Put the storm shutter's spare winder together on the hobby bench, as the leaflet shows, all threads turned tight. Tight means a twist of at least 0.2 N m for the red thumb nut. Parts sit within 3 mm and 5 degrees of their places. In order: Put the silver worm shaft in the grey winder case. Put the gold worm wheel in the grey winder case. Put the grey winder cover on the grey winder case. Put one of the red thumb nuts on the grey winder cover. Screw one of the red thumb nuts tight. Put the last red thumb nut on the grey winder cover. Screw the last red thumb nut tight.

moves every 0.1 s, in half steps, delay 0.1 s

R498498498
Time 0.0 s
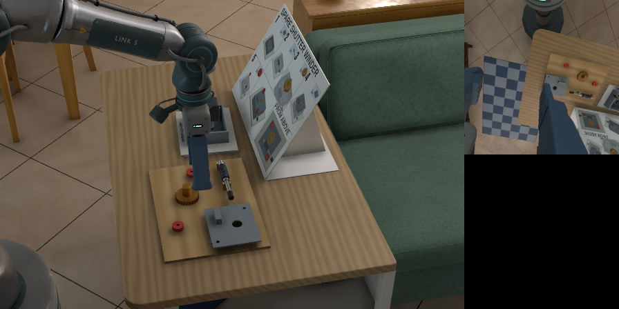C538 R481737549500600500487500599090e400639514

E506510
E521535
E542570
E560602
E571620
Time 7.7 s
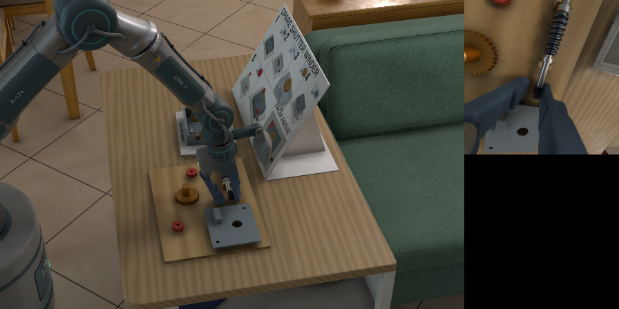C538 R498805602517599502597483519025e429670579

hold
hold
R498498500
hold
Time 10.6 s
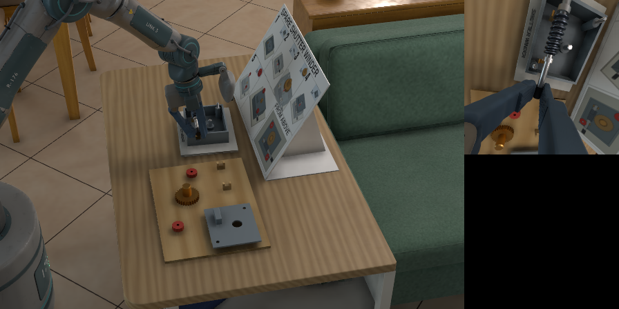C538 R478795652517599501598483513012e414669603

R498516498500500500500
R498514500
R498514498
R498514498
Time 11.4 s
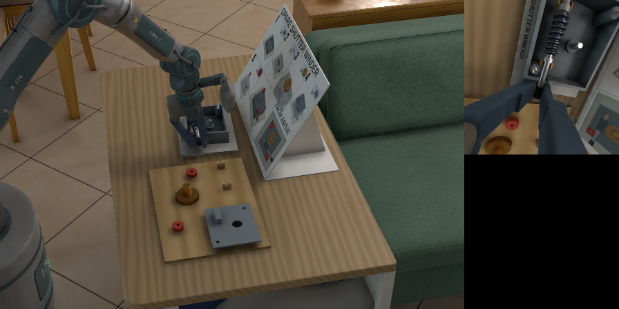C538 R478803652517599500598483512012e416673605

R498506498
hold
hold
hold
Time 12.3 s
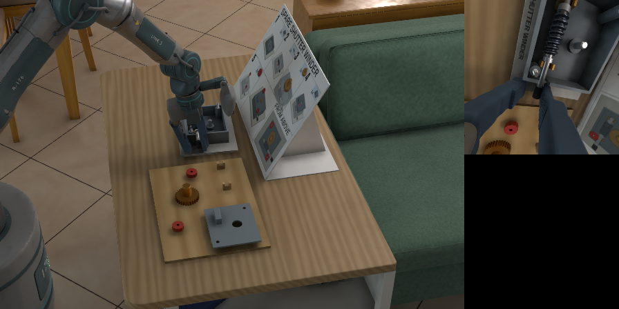C538 R478805652517599501598483512027e417674606

hold
R498496498
R500494498
R502484498
R500466498
R499442494
R496418487501502504500
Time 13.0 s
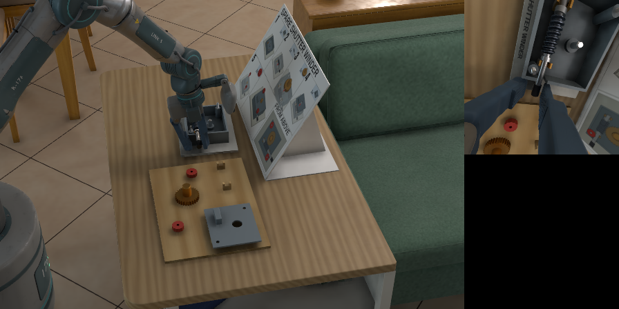C538 R478801652517599501598483512027e415671604

R492416467508506517500
R485430440518510534500
R482452420534514544500
R481464412547520542500
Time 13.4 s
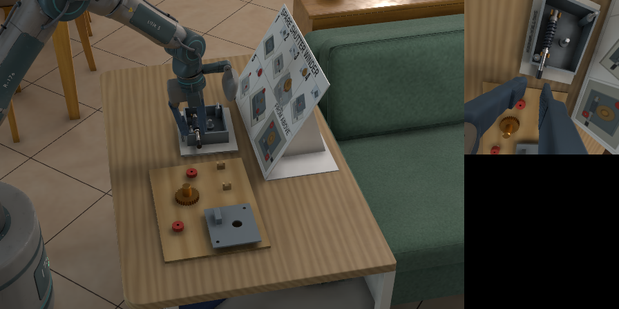C538 R476786644502600508600497507027e415663592

R484474413555526529500
R486482418554530514500
R492488424550532499500
R493494428541534489500
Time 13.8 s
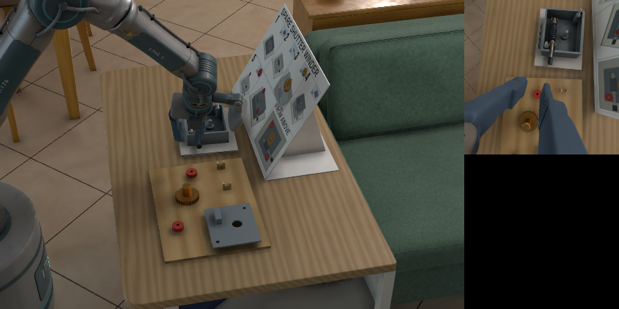C538 R474782629490591539599514494027e416658577

R498498433533534482500
R497504437523534478500
R499510438515530479500
R497518435507524483500
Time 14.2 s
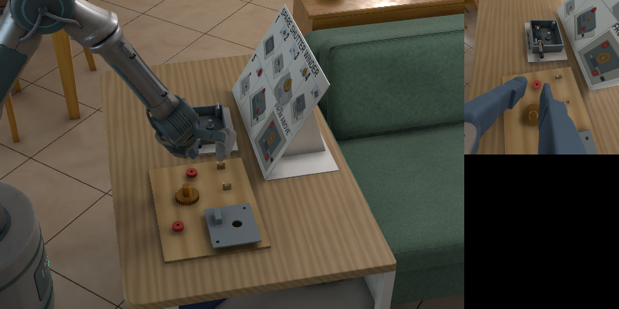C538 R473782616511579561596507474027e413653565

R498528443504516488500
R498536462
R499532481
hold
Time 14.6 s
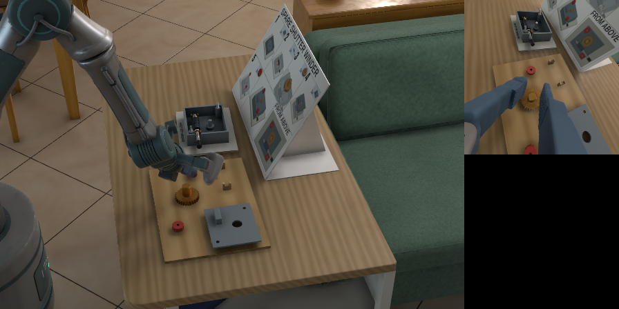C538 R473788605525575562593500462027e417655560

R497502499
hold
hold
hold
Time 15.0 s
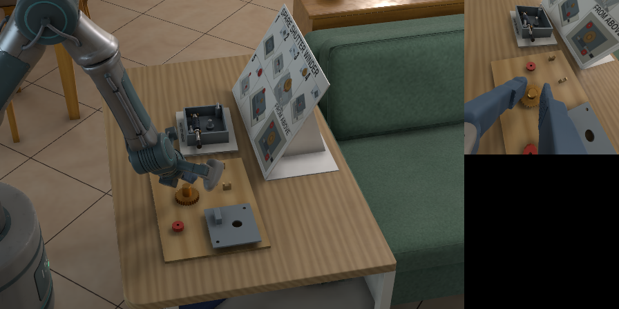C538 R473790605525575562593500462027e417655560

hold
R498498501
hold
R498498501
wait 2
R498502501500502500509
R498508501
R499512503
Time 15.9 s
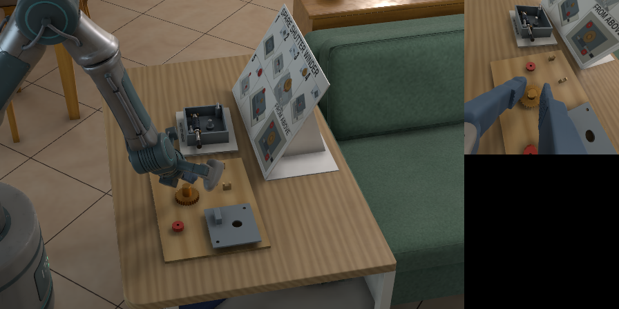C538 R473790605526575561592500462035e418655560

R499512503
R500518504
R500526504
R500530506
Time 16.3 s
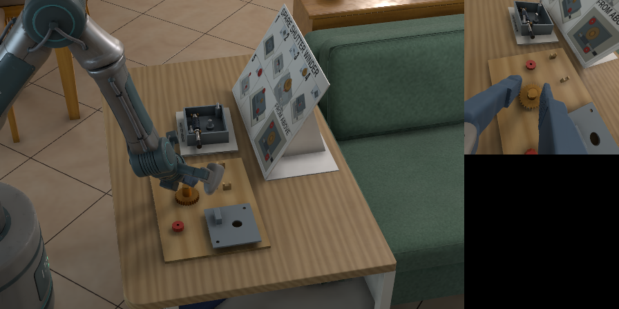C538 R473795606526575561592500462036e422659561

R500528506
R498520505
R497512503
R496504502
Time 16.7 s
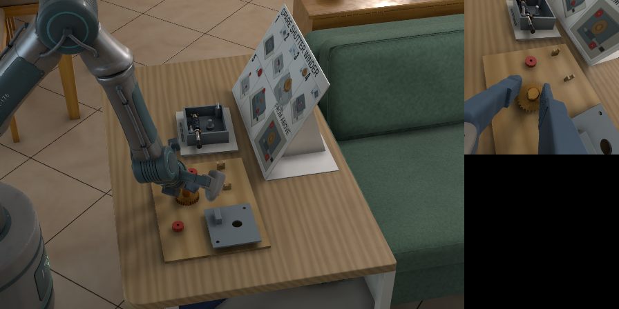C538 R474799607526575561592500462036e425662563

R496500500
R496498500
hold
hold
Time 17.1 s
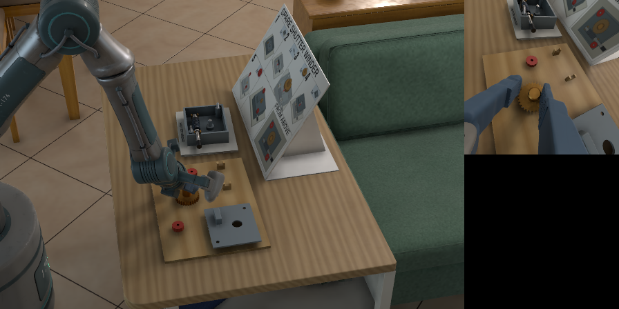C538 R473800607526575561592500461036e426662563

hold
R497498499502500499464
hold
hold
hold
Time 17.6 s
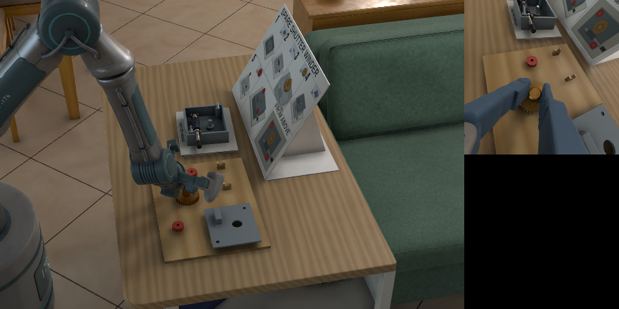C538 R473800607526574562592500461021e426662562

hold
hold
R498488501
R498472501
R499446509
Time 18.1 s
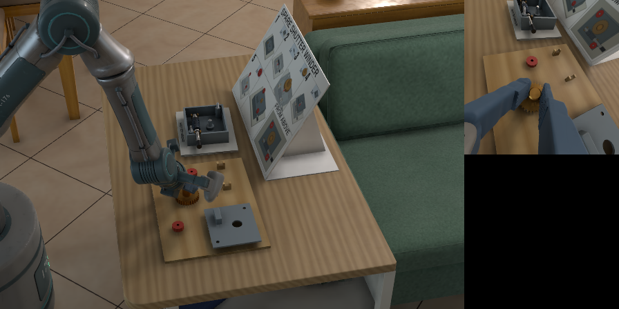C538 R473799607526574562592500461021e425662562

R502420521499498498500
R507408547499494498500
R512418575500488500500
R515440599501484502500
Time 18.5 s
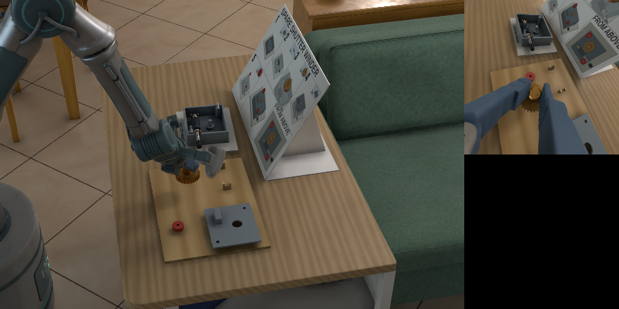C538 R474784613525575562593499464021e415654563

R518458611500484500500
R517470612502484499500
R516478614502484499500
R517484614502486499500
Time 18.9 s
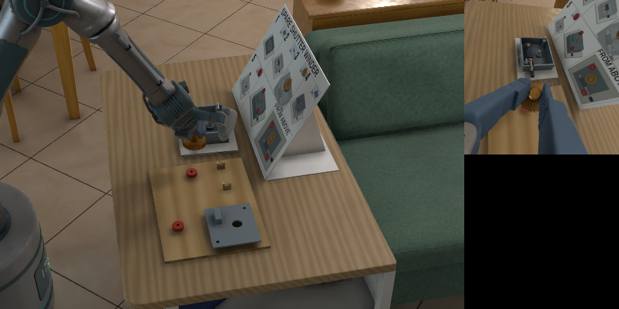C538 R478777638516575564597500476021e413654574

R516492615502488500500
R517502613502488500500
R517512613502488500500
R517522605502492500500
